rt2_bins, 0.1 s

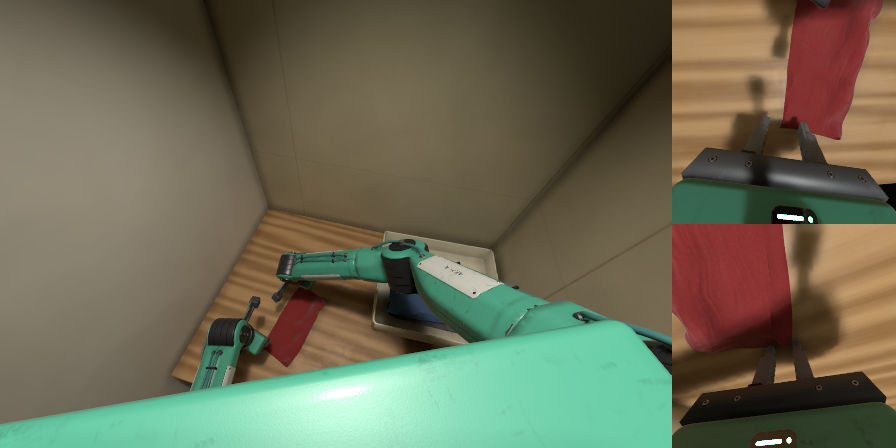R 552 48 15, 17 -12 -98, 56 83 0, 24. L 370 194 59, 17 -13 -98, -61 -79 0, 42. Base. Head -9 52. Camera 128 -10 905, 61 -9 -79, -15 -99 0

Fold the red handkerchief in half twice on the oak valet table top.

0 128 129 128 128 127 128 206 128 128 128 128 128 128 158 128 128 128 128 128
